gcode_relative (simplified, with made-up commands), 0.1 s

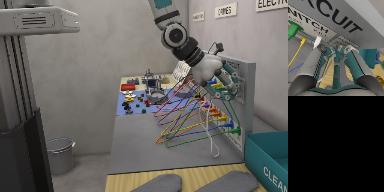R 682 -206 213, 69 -9 -72, -33 -92 -21, 5, tips 0 -10 143, 8 -3 143, 4 7 142, -5 13 145, -11 -9 145. Base. Camera 375 -941 416, 5 97 -25, 100 -6 -6

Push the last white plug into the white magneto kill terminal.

G91 G1 X1.6 Y0.0 Z0.1 A0.0 B0.0 C0.0 S0.0
M100 (middle) 1.0 1.0 0.1
M100 (little) -0.2 0.1 1.1
